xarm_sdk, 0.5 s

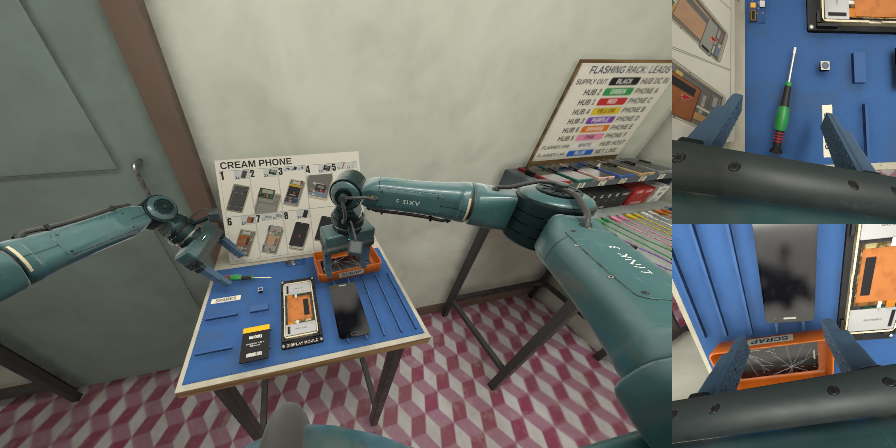R 490 -108 81, 0 0 -100, -17 99 0, 80. L 572 178 50, -5 -54 -84, -98 18 -6, 86. Base. Camera 116 -16 481, 80 -14 -58, -18 -98 0
right.set_servo_cartesian([489.6, -108.4, 80.7, -179.8, -0.2, -170.5])
right.set_gripper_position(616)
left.set_servo_cartesian([572.4, 178.5, 49.7, -175.9, -32.5, -102.8])
left.set_gripper_position(665)
base.move(0.0, 0.0, 0.0)

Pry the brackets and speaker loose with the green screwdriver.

right.set_servo_cartesian([482.1, -106.4, 81.8, -180.0, -0.4, -178.1])
left.set_servo_cartesian([572.5, 178.8, 49.6, -175.9, -32.5, -102.8])
